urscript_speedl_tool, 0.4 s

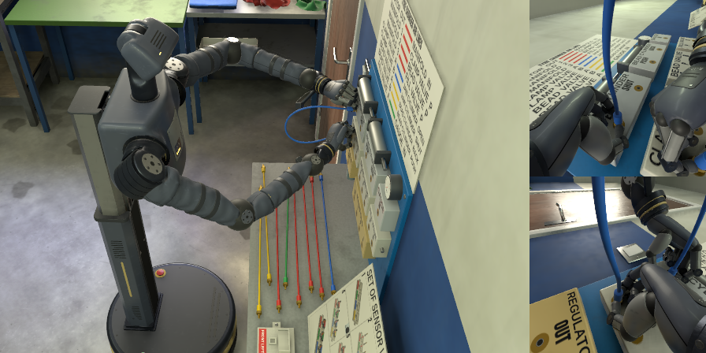R 321 1147 1431, 83 38 40, -3 -71 71, 1, tips 20 34 105, 19 56 106, 6 45 63, -10 42 56, -22 42 51. L 321 1031 1422, 83 38 -42, 3 71 71, 2, tips 20 -34 105, 19 -58 107, 7 -45 63, -10 -42 56, -22 -41 51. Base. Camera 2197, 1 68 73, 100 -1 0

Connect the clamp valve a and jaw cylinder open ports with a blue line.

speedl(in_tool([0.032, 0.006, -0.028, 0.01, 0.12, 0.02]), a=5) # right
rq_move(249) # right
set_thumb([0.001, -0.049, 0.028]) # right
set_index([-0.010, 0.048, 0.026]) # right
set_middle([0.000, 0.000, 0.000]) # right
set_ring([0.000, 0.000, 0.000]) # right
set_little([0.000, 0.000, 0.000]) # right
speedl(in_tool([0.030, -0.003, -0.026, 0.00, 0.09, -0.01]), a=5) # left
rq_move(246) # left
set_thumb([-0.002, 0.052, 0.028]) # left
set_index([-0.008, -0.050, 0.031]) # left
set_middle([0.000, 0.000, 0.000]) # left
set_ring([0.000, 0.000, 0.000]) # left
set_little([0.000, 0.000, 0.000]) # left
set_base([0.001, 0.000, -0.002])
